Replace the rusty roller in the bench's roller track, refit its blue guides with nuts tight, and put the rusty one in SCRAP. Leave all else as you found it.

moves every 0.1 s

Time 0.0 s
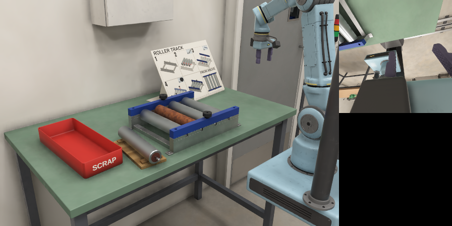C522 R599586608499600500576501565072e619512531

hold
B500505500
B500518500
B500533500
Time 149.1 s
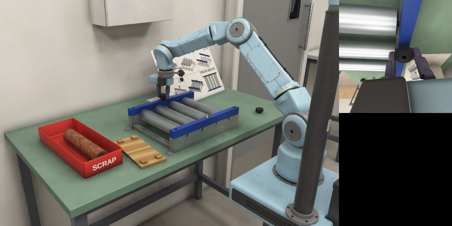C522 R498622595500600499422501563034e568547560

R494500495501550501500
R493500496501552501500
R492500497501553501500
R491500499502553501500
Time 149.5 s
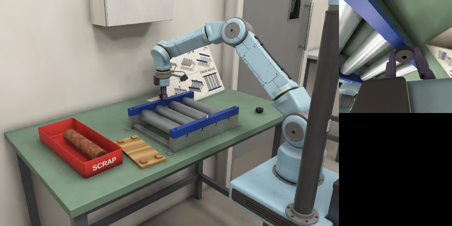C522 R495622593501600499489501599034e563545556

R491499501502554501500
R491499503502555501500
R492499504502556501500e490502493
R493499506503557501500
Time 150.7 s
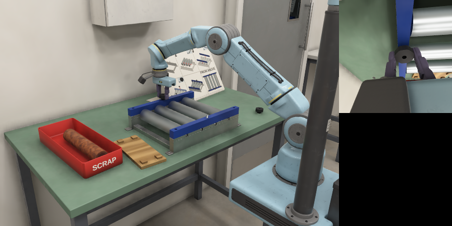C522 R491623600500600499567500426034e550549546

R509498506501556500500
R510498504501555500500e497497493
R510498502501556500500
R510498500501555500500
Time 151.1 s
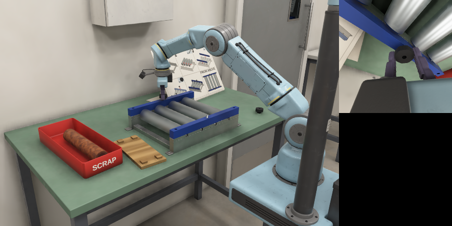C522 R494623601500600499491499400034e547549543

R510498499501552500500
R507498499501533500500
hold
hold
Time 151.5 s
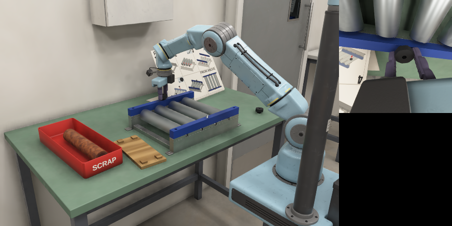C522 R496623601500600499453499412034e545548539

hold
R502498502501495500510
R502498503501487500500
R497499503501469500500
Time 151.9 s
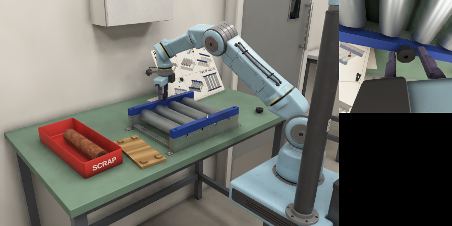C522 R496622602500600500465500406044e546548540

R492501503500452499500
R490501501500445499500
R490500499500444499500
R491500496499444499500
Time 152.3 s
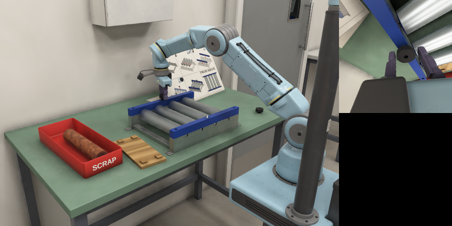C522 R492622602500600500545500411044e548549544

R492501495499444499500
R493501493500444500500
R494500491500443500500
R497500490499443499500e510497508
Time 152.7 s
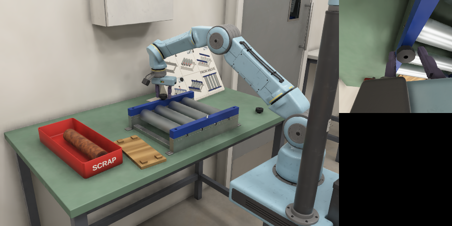C522 R490622598500600500597500475044e550549547

R499500490499443499500
R501500491500443499500
R503500490500443499500
R505500491499444499500
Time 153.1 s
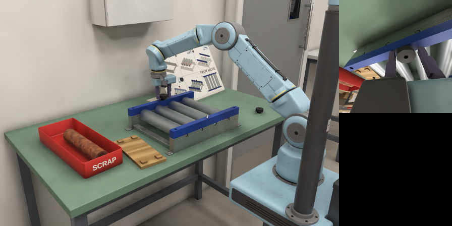C522 R490622594500600500582500557044e555547550

R507500493499444499500
R508500494500443499500
R509500496500444500500
R509500498499445499500
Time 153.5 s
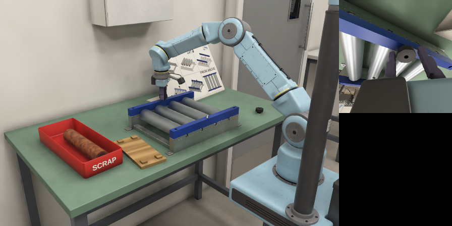C522 R494622592500600500512500599044e561545553

R510500501499446499500e515501512
R509500502499446499500e516501513
R509500504500448499500e513502512
R507500505500449499500
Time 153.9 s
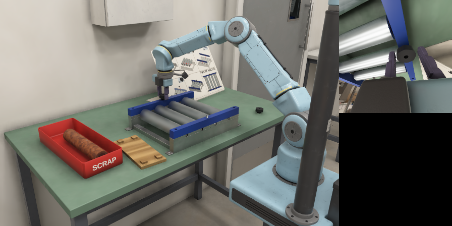C522 R498622593500600500436500577044e567545558

R506501506499450500500
R504500507499451500500
R502500508499451499500e508510514
R500500508500451499500e507513516
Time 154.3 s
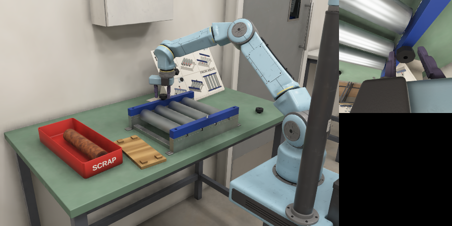C522 R499622596500600500403500523044e571548563

R499501508500454499500e508517519
R498500505500472499500e505514514
R499500503499491500500
hold
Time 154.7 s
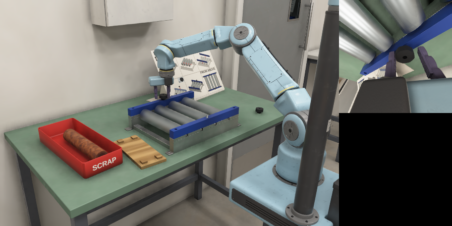C522 R499622598500600500402500479044e573553568

R500500500500500500500
R500500499500501500460
R499500498500505500460
R499500498500512500460
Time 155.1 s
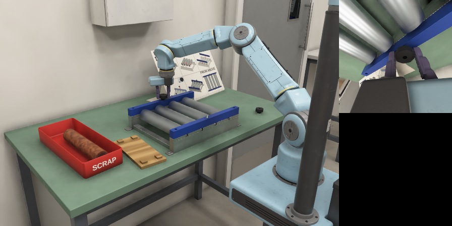C522 R499622598500600500402500482036e573553568

R499500495500527500464e491487485
R499500493501542501500e488482479
R498500493501548501500e491487483
R497500493500549501500
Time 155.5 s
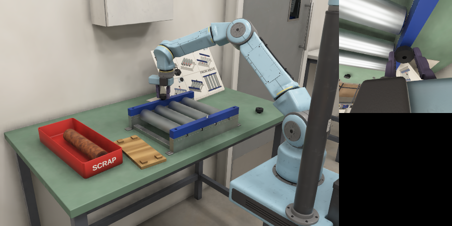C522 R498622595500600500410500544034e569548562

R495500494501550501500
R494500495501550501500
R493500496501551501500
R492500497501553502500
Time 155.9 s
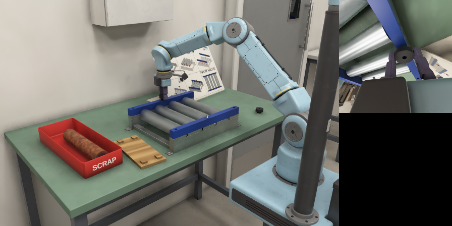C522 R496622593501600499466501594034e565546557

R492499499502553502500
R492499501502555501500
R492499502502554501500
R493499504502555501500e489502493
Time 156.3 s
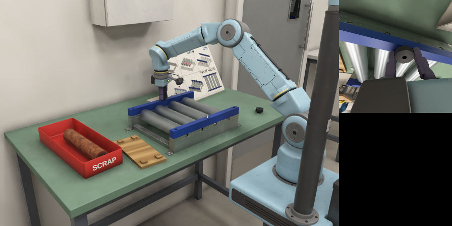C522 R493623593500600499545501589034e560546553

R494499506502556500500
R495499507502558500500
R496499508502558500500
R498499509502557500500
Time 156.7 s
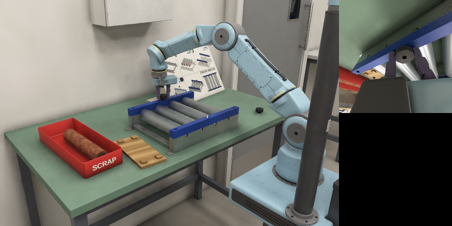C522 R490623596499600499597501525034e555547550

R500499509501557500500
R502499509501557500500
R504498509501555500500
R505498507501550500500
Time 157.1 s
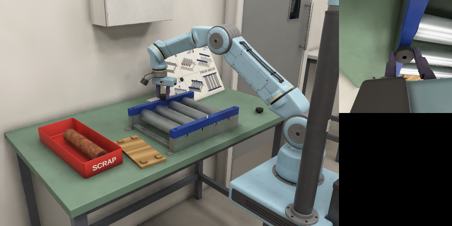C522 R491623599500600500584500445034e550549547

R505498506501543500500
R506498505501540500500
R506498504500540500500e499498497
R506499502500539500500e499498497
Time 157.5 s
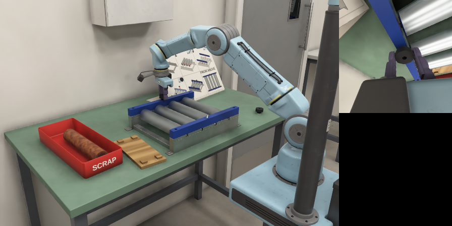C522 R493623601500600500538500407034e549549545

R506499502500541501500
R506499501500541501500
R506499500501542500500
R506499499501542500500
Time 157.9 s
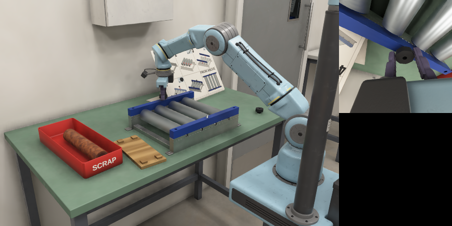C522 R495623601500600500488500401035e547548542

R505499498500539501500
R503499499500525501500
hold
R501499501
hold
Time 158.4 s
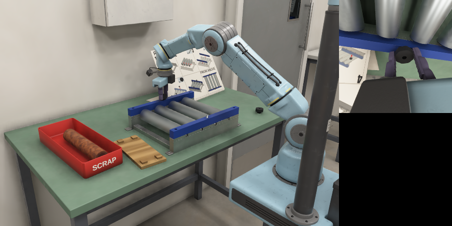C522 R496623601500600500455500411034e546547539

R501499501500502500522
hold
hold
hold
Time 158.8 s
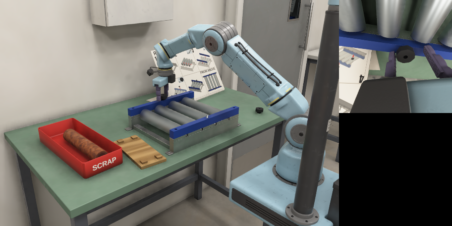C522 R497622601500600500453500412056e546547539

hold
hold
R500499500
R501493501
R502485502
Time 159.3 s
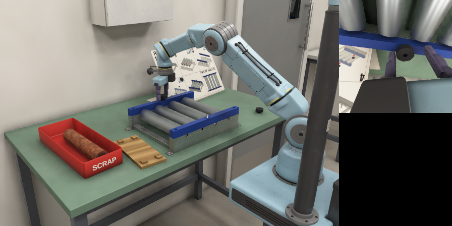C522 R497620601500600500453500412056e546547539

R505481502500497500500
R509482501500492499500
R521486501500483500500
R535491502500472500500
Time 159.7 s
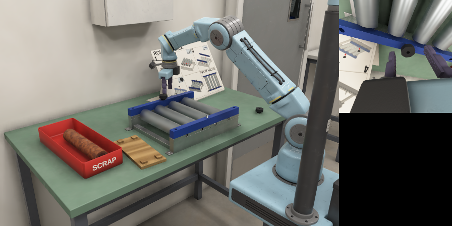C522 R504613602500600500471500404056e551542539

R549495503500461500500
R557498503499454499500
R559499503499452499500
R558500503499452499500
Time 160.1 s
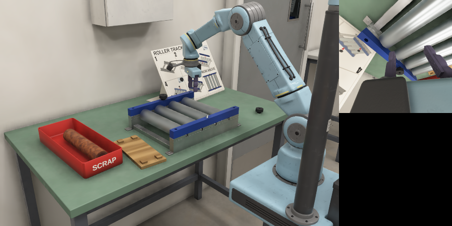C522 R528612603500600500538500407056e567531539

R557501502499454499500
R556501502499455499500
R555500503499455500500e539487501
R553500503499457500500e537489501
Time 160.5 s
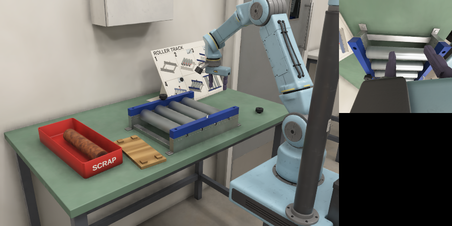C522 R552612605499600500587501451056e584524540

R553500503500457499500e534491499
R551500502500458499500
R551500502499458499500
R549500502499459499500
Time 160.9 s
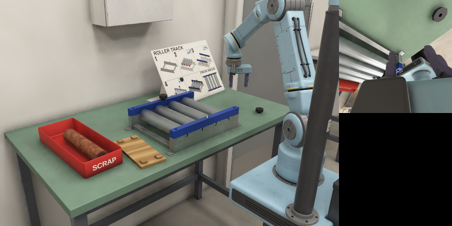C522 R574612606500600500599500512056e598520539

R549501503499459499500
R550503503500460500500
R550514503500459500500
R548526502499460500500
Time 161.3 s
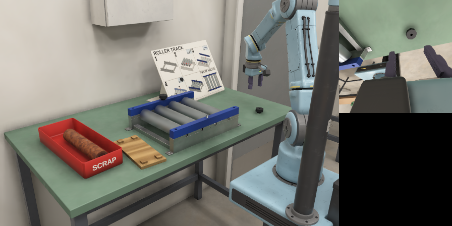C522 R596617607500600500574500567056e609519539

R534537502499471500500
R520541501500483500500
R508534500500493500500
R502523500500498500500
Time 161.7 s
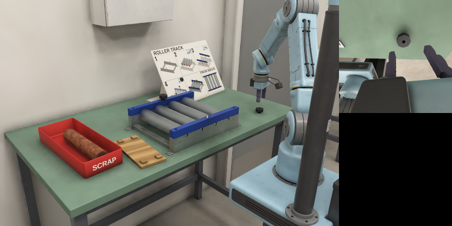C522 R604632608499600499557501582056e615524548

R501511500
R500503500
hold
hold
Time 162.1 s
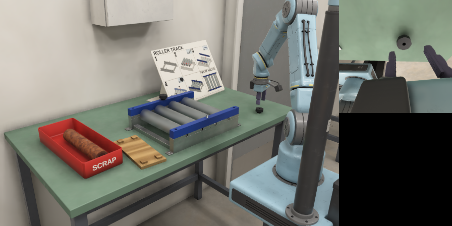C522 R604634608499600500557501582056e615525549

R500505500500500499491
R500512500
R500519500
R501522500
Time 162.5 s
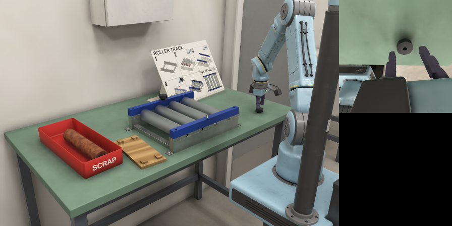C522 R604639608500600500557500582047e614527552

R501519501
R501514502
R501508501
hold
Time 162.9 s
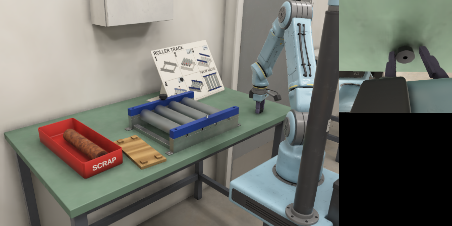C522 R604645608500600500557500582047e614530557

hold
R500499501500500501460
R500500501500500501460
R500500500500500500460
R500500500500500500464
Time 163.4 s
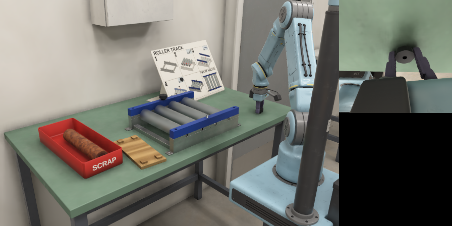C522 R604645608500600500557500582035e615530557

hold
hold
R500499500
R500493500
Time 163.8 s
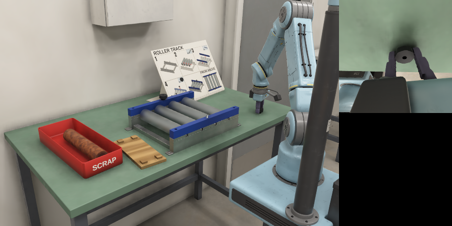C522 R604645608500600500557501582035e615530556

R500484499
R499471498500499499500
R497461498500497499500
R494454496500493500500
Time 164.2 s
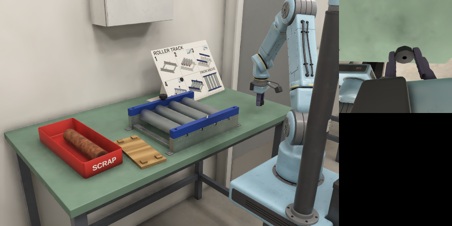C522 R604633608500600500556500583035e614525549

R492452492500489500500
R485454485500481500500
R478462478499473500500
R471477472499464500500
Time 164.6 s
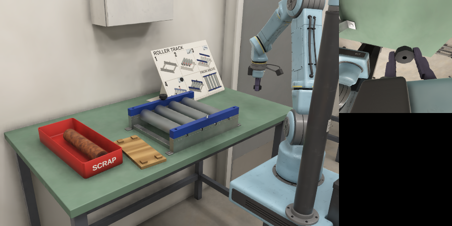C522 R597614602500600500531500595035e613517534

R465489467499456500500e497490476
R463497465499454500500
R463500465499454500500
R462501464499453500500
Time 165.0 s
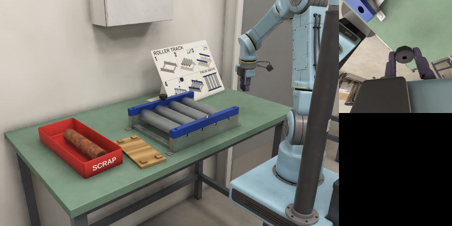C522 R582611587500600500464500593035e611514525

R462501464499453500500
R463500464499454500500
R463500465499454500500
R462500465499453500500
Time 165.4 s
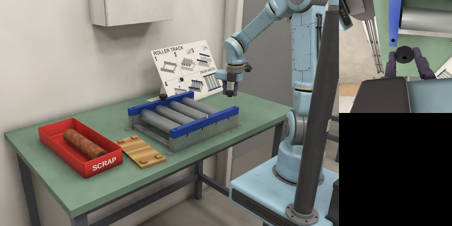C522 R565611571501600500412500547035e607512519

R462501465499454500500
R462501465499454500500
R464502466499455500500e495502506
R470504471499462500500
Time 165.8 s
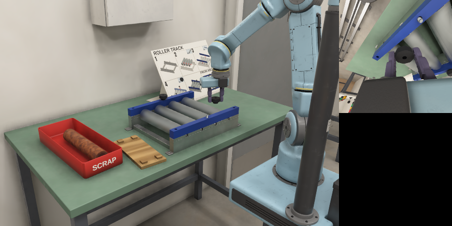C522 R549611555501600500402501479035e604512518

R475506478499469500500
R482508485500479501500
R490508491500488501500
R496505495
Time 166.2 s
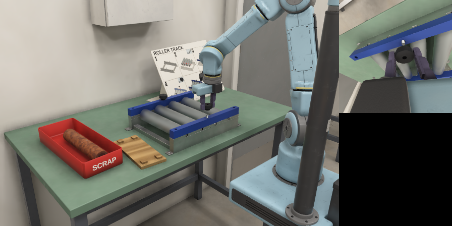C522 R541614548500600500415500447035e602514523

R498502499500499500500
hold
hold
R501505501
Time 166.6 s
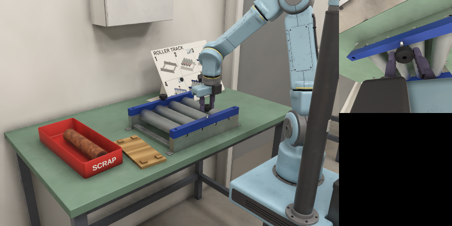C522 R540615547500600500416500447035e601514524

R502510501
R501511500
R500509500
R500508500
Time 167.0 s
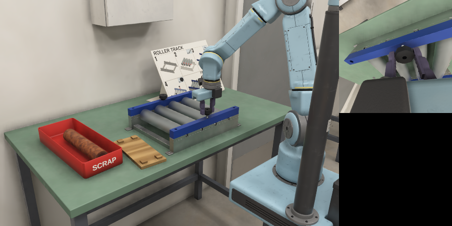C522 R541618547500600500415500447035e600515527

R501508500500503500500
R501505497500522501500
R502502494500543501500
R501502492501552500500
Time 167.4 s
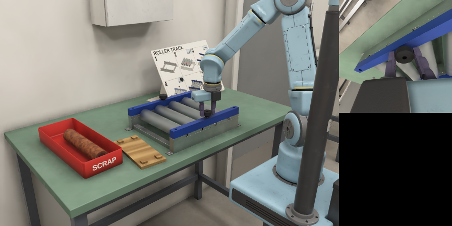C522 R542621546500600500403500476035e599515525

R499501492501553500500
R497501493501553501500
R496501493501553501500
R495501494501552501500
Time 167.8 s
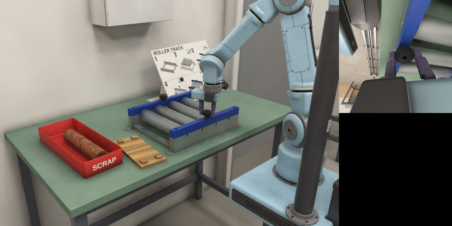C522 R541621543500600500410500543035e596513520

R493501495501552501500
R493500497501551501500
R492500498501551501500
R491500500501553501500
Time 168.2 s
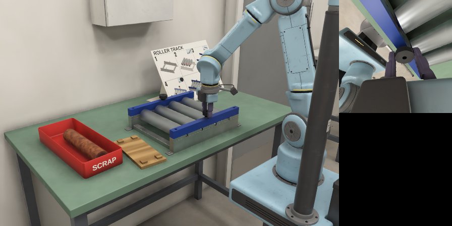C522 R538621541501600499474501597034e593513517

R491500501502552501500
R492500503502553501500
R492500505502553501500
R493500506502553501500
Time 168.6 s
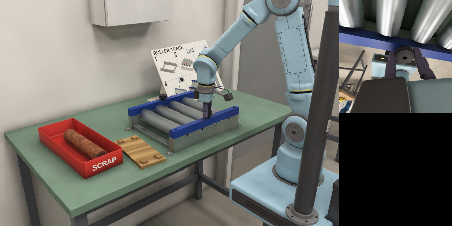C522 R535621541500600499541501591034e590514516

R494499507502554501500
R496499508501555500500
R497499509501555500500
R499499510501556500500
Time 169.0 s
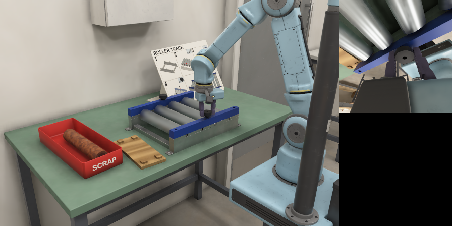C522 R533621544500600499597500524034e587514515

R501499510501557500500
R503499509501557500500
R504499508501557500500
R506499507501557500500
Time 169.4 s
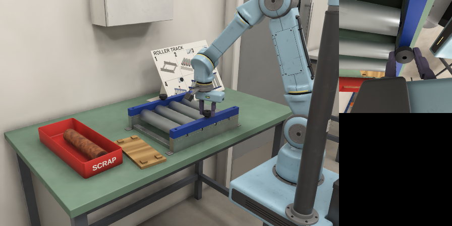C522 R534621548500600499582500443034e585515514

R507499506501558500500
R508499504501557500500
R509499502501555500500
R508499501501546500500
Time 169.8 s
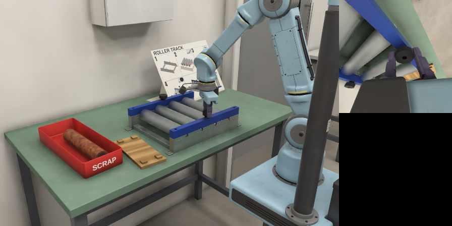C522 R537621550500600499511499401034e584514512

R505499500501526500500
hold
hold
R499498502501494500510
